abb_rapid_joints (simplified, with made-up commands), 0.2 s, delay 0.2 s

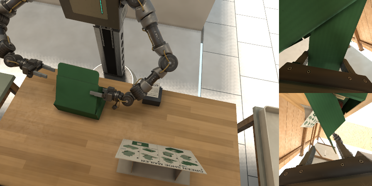R joints 46 54 -64 103 -25 35 23, 488 -143 248, 6 99 -12, -88 -1 -47, 68. L joints 45 44 -78 85 -13 49 -1, 492 117 164, 0 -100 1, 71 0 70, 80. Torso joints 803. Base. Camera 953 451 1144, -46 -6 -88, -23 97 5
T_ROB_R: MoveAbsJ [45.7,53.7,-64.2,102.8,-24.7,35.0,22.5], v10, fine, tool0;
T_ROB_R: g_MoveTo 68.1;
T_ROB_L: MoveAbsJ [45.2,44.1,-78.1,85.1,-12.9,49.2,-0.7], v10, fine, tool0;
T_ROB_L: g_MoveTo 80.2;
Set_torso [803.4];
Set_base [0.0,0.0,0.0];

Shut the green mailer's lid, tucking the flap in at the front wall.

T_ROB_R: MoveAbsJ [50.9,56.4,-60.1,109.4,-30.6,29.9,40.7], v150, fine, tool0;
T_ROB_R: g_MoveTo 59.8;
T_ROB_L: MoveAbsJ [45.4,44.1,-78.4,85.3,-12.9,48.9,-1.2], v10, fine, tool0;
T_ROB_L: g_MoveTo 74.3;
